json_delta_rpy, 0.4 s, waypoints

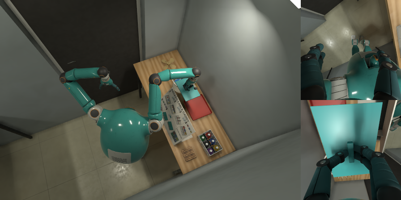R 420 -444 304, -2 4 -100, -54 84 4, 8, tips 0 -13 145, 12 12 146, -12 13 146. L 277 180 348, -1 -1 -100, 0 -100 1, 126, tips 0 75 145, 12 -74 147, -12 -74 147. Base. Camera -341 -245 1681, 40 6 -92, 18 -98 1

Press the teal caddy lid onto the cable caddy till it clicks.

{"right": {"position": {"x": -92.3, "y": -105.6, "z": -59.0}, "rotation": {"roll": -0.2, "pitch": 0.1, "yaw": 1.0}, "grip": 0.00, "thumb": {"thumb_x": 0.0, "thumb_y": 19.9, "thumb_z": -10.6}, "index": {"index_x": 0.0, "index_y": -17.3, "index_z": -7.9}, "middle": {"middle_x": 0.0, "middle_y": -15.3, "middle_z": -6.9}}, "left": {"position": {"x": -0.1, "y": -0.1, "z": 0.1}}, "base": {"forward": -0.2, "left": 0.0, "turn_left": 0.0}}
